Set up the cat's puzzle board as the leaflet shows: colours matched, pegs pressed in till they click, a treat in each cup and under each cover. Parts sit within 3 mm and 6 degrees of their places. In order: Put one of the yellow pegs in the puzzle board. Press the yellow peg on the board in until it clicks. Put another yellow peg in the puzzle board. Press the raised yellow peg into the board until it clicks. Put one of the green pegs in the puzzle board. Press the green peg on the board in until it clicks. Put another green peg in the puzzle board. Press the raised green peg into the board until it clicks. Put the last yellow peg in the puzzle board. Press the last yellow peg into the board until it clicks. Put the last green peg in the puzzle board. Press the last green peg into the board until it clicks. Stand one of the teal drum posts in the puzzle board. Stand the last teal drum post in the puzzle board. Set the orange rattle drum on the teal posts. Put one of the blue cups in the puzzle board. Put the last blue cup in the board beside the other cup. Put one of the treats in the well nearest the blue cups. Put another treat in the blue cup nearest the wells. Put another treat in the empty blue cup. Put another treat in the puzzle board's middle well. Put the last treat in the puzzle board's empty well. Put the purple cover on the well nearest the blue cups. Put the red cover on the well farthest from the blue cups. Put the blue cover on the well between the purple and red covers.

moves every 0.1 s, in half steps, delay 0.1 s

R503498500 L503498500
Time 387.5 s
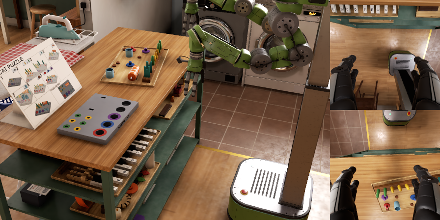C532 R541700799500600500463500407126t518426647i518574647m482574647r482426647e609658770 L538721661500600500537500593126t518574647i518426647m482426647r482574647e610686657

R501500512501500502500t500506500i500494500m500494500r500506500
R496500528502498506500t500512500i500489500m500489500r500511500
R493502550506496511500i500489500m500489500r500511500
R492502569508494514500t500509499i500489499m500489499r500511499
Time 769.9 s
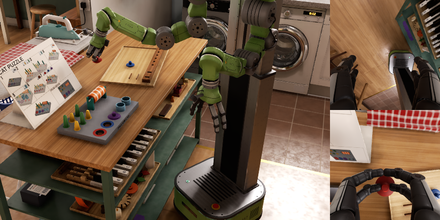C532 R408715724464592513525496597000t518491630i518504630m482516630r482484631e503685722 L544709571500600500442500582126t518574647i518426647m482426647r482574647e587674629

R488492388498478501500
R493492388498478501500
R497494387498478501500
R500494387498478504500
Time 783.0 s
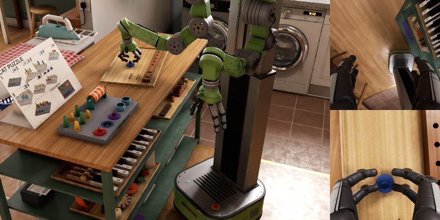C532 R454745783507594534598500480026t518478631i518520631m482521630r482479631e520697733 L544709571500600500442500582126t518574647i518426647m482426647r482574647e587674629

R503506500t500503500i500495500m500495500r500505500
Rt500504500i500495500m500495500r500505500
Rt500504500i500495500m500495500r500505500
Rt500504500i500495500m500501500r500500499
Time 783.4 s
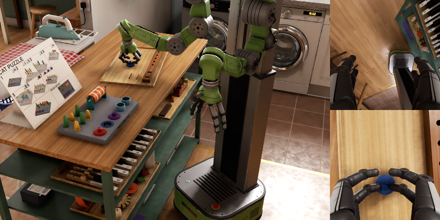C532 R454746783507594534598500480017t518482631i518515631m482516631r482484631e520698733 L544709571500600500442500582126t518574647i518426647m482426647r482574647e587674629

Rt500504500i500495500
Rt500504500i500495500m500501499r500499499
Rt500504500i500495500
Rt500504500i500495500
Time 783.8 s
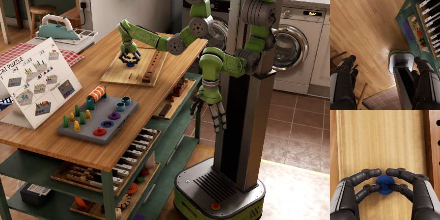C532 R454746783507594534598500480006t518487631i518509631m482517631r482483630e520698733 L544709571500600500442500582126t518574647i518426647m482426647r482574647e587674629

Rt500504500i500496500
Rt500504500
Rt500504500
Rt500504500
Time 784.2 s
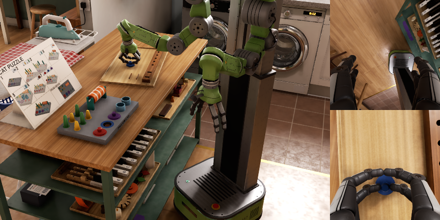C532 R454746783507594534598500480000t518491631i518505631m482517630r482483630e520698733 L544709571500600500442500582126t518574647i518426647m482426647r482574647e587674629

R502496499t500504499
R502490499t500500498i500497498m500498499r500502499
R503484500t500500498i500495497m500497499r500503499
R501478502t500501498m500496499r500504499
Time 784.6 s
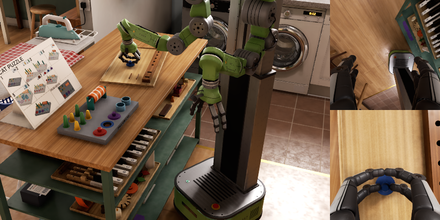C532 R454745783507594534598500480000t518492631i518506631m482517630r482483630e520698733 L544709571500600500442500582126t518574647i518426647m482426647r482574647e587674629

R501474502
R503474500
R503484500
hold
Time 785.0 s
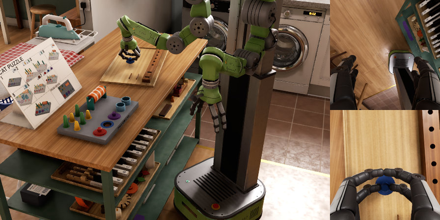C532 R454740783507594534598500480000t518492630i518504630m482516630r482484630e520696733 L544709571500600500442500582126t518574647i518426647m482426647r482574647e587674629

R502498499
hold
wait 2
R493480498500496500500t500501499
R481464492500492500500
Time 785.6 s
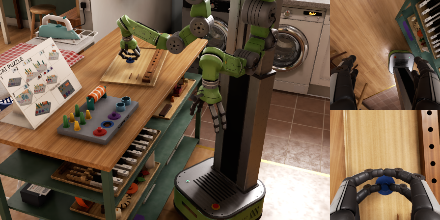C532 R454740783507594534598500480000t518492630i518504630m482516630r482484630e519696733 L544709571500600500442500582126t518574647i518426647m482426647r482574647e587674629

R460456480500482500500
R441456469499474498500
R427458457499468498500
R423462448499464498500
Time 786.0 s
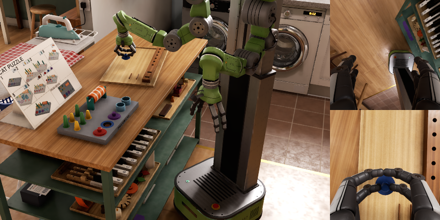C532 R445732779503594534600499492000t518491630i518504630m482516630r482484630e514692734 L544709571500600500442500582126t518574647i518426647m482426647r482574647e587674629

R424468440498462501500
R428470434498462501500
R433474428498462501500
R438476424498462501500i500498498
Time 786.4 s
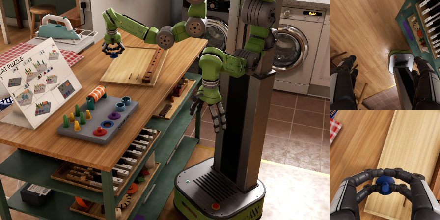C532 R428725767495594534598498519000t518491630i518504630m482516630r482484630e504688732 L544709571500600500442500582126t518574647i518426647m482426647r482574647e587674629

R444478420498462501500
R446480416500462500500
R451480412500462500500
R455482408498462501500
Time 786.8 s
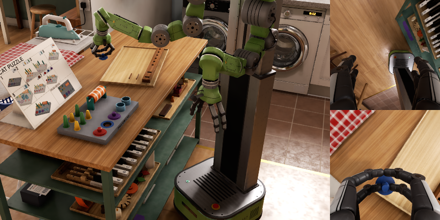C532 R414721748486594530588498548000t518491630i518504630m482516630r482484630e496683725 L544709571500600500442500582126t518574647i518426647m482426647r482574647e587674629

R463484405498460501500
R469484403498460501500
R473484402498462501500
R478486399498462501500
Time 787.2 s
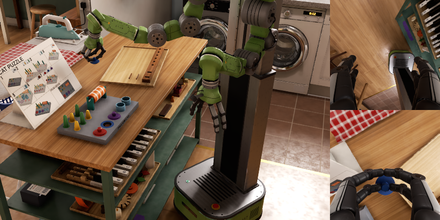C532 R406718730479594526573497568000t518491630i518504630m482516630r482484630e493681720 L544709571500600500442500582126t518574647i518426647m482426647r482574647e587674629

R483488395498462501500
R489490396498462501500
R495490394498462501500
R500492394497462500500
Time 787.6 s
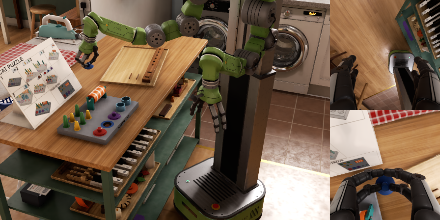C532 R401716708473594519551498586000t518491630i518504630m482516630r482484630e490678713 L544709571500600500442500582126t518574647i518426647m482426647r482574647e587674629

R505492394497462500500
R511494392498462501500
R516496392498462501500
R522496393498462501500
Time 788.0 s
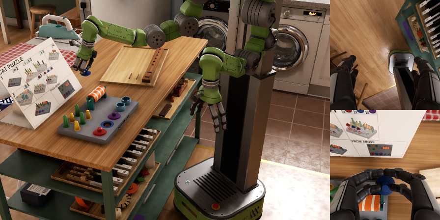C532 R401715685469595510526498597000t518491630i518504630m482516630r482484630e490677705 L544709571500600500442500582126t518574647i518426647m482426647r482574647e587674629

R527498394498462501500
R533500397498462501500
R538504398497462500500
R541506401497462500500t500501499
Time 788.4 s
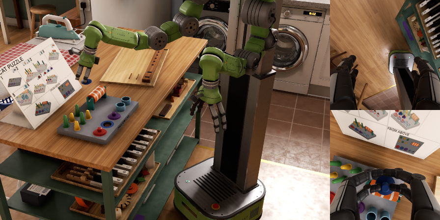C532 R406715662467594501498498600000t518491630i518504630m482516630r482484630e492676697 L544709571500600500442500582126t518574647i518426647m482426647r482574647e587674629

R546508402497462500500
R550512404497462502500
R555516408497464502500
R558522411498464501500
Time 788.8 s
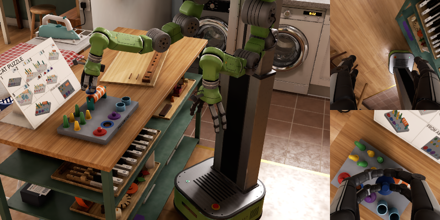C532 R415717640468594491471499596000t518491630i518504630m482516630r482484630e495676691 L544709571500600500442500582126t518574647i518426647m482426647r482574647e587674629

R560530417497464500500
R560542424497466500500
R554550439498472501500
R543554455498480501500
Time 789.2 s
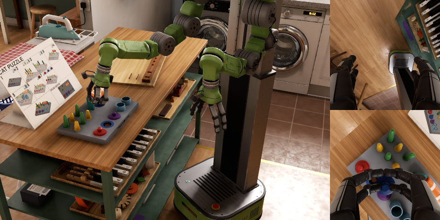C532 R427723621471594483448500585000t518491630i518504630m482516630r482484630e500678685 L544709571500600500442500582126t518574647i518426647m482426647r482574647e587674629

R529552473497486500500
R518546487497492500500
R508532497
R503520500
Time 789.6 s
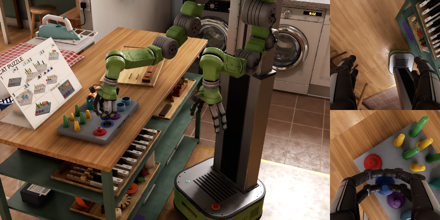C532 R434734614473594479438500579000t518491630i518504630m482516630r482484630e503682684 L544709571500600500442500582126t518574647i518426647m482426647r482574647e587674629

R501508502
hold
hold
hold
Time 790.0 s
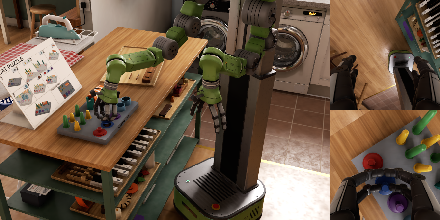C532 R434737614473594479438500579000t518491630i518504630m482516630r482484630e504682684 L544709571500600500442500582126t518574647i518426647m482426647r482574647e587674629

hold
hold
R501498504
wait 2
R500500503
hold
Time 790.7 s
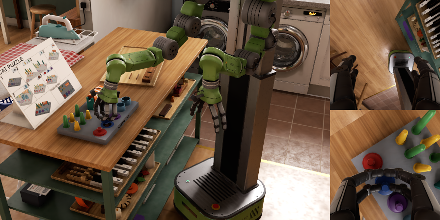C532 R434737614473594479438500579000t518491630i518504630m482516630r482484630e504683684 L544709571500600500442500582126t518574647i518426647m482426647r482574647e587674629

hold
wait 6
R504506502
R505514504498498501500
R505516504
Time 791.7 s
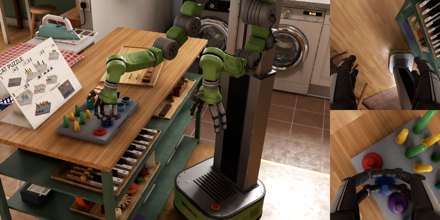C532 R435739614473594478438500578000t518491630i518504630m482516630r482484630e504683685 L544709571500600500442500582126t518574647i518426647m482426647r482574647e587674629

R502510503
R501506502
R501508502
R501510502
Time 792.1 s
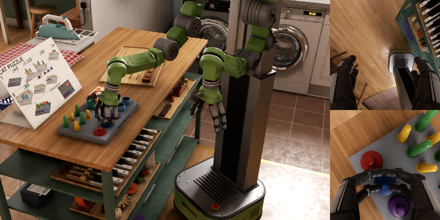C532 R435741614473594478438500578000t518491630i518504630m482516630r482484630e504684685 L544709571500600500442500582126t518574647i518426647m482426647r482574647e587674629

R501508502
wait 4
Rt500499500i500500499m500499499r500501499
Rt500492502i500510501m500504500r500496500
Rt500484501i500520501m500509500r500491500
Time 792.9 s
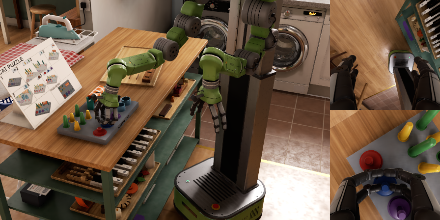C532 R435742614473594478438500578000t518491630i518504630m482516630r482484630e504684685 L544709571500600500442500582126t518574647i518426647m482426647r482574647e587674629

Rt500483501i500522501m500510500r500490500
hold
Rt500495501
Rt500499500i500502500
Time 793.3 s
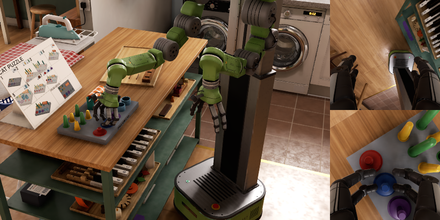C532 R435743614473594478438500578035t518474631i518525631m482525630r482475630e504684685 L544709571500600500442500582126t518574647i518426647m482426647r482574647e587674629

Rt500500499
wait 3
R501494502
R501488502
R501480502
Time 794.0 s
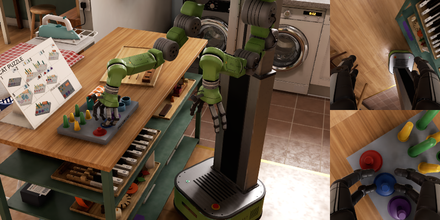C532 R435742614473594478438500578038t518473630i518527631m482527630r482473630e504684685 L544709571500600500442500582126t518574647i518426647m482426647r482574647e587674629

R502472503
R502464503
R512458496500498500500
R536454485500494500500
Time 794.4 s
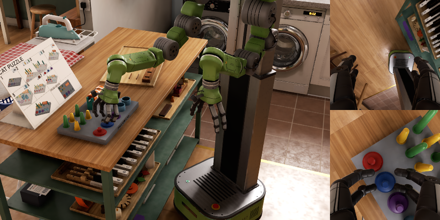C532 R435737614473594478438500578038t518473630i518527631m482527630r482473630e504683685 L544709571500600500442500582126t518574647i518426647m482426647r482574647e587674629

R561452474500488500500
R577450466500484500500
R588448463500482500500
R591448461502482499500
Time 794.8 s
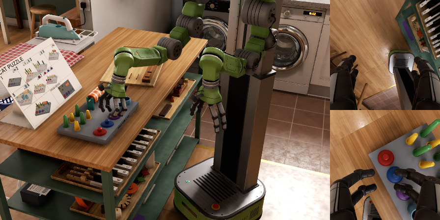C532 R446727609474593475432500573038t518473630i518527631m482527630r482473630e509683684 L544709571500600500442500582126t518574647i518426647m482426647r482574647e587674629

R592450463502482499500
R593452464500480497500
R588454471499480498500
R581460478500482500500
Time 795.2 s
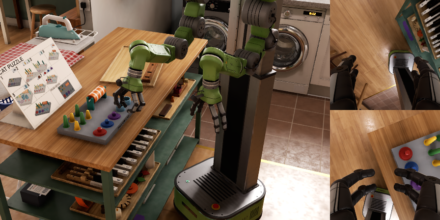C532 R465717600478594472423500563038t518473630i518527631m482527630r482473630e516681682 L544709571500600500442500582126t518574647i518426647m482426647r482574647e587674629

R572466486502486499500
R557476492500490497500
R541482494499492498500
R527492499500494500500
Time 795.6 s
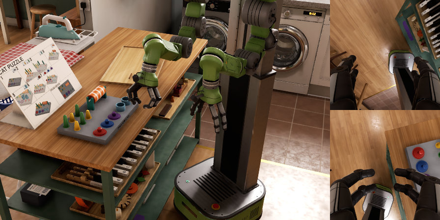C532 R480710596481594470416500555038t518473630i518527631m482527630r482473630e521679681 L544709571500600500442500582126t518574647i518426647m482426647r482574647e587674629

R516496501
hold
hold
hold
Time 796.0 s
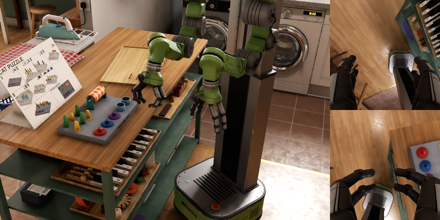C532 R484709596482594470415500553038t518473630i518527631m482527630r482473630e523679681 L544709571500600500442500582126t518574647i518426647m482426647r482574647e587674629

hold
hold
hold
hold
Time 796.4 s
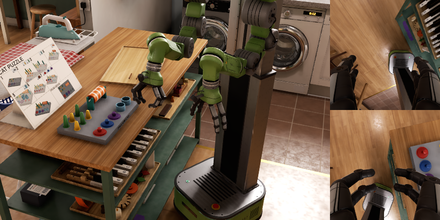C532 R484709596482594470415500553038t518473630i518527631m482527630r482473630e523679681 L544709571500600500442500582126t518574647i518426647m482426647r482574647e587674629

hold
hold
hold
hold
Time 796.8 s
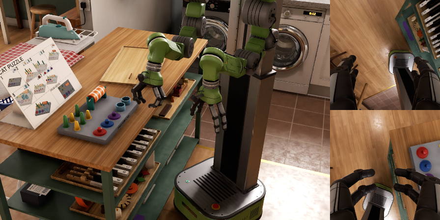C532 R484709596482594470415500553038t518473630i518527631m482527630r482473630e523679681 L544709571500600500442500582126t518574647i518426647m482426647r482574647e587674629

done
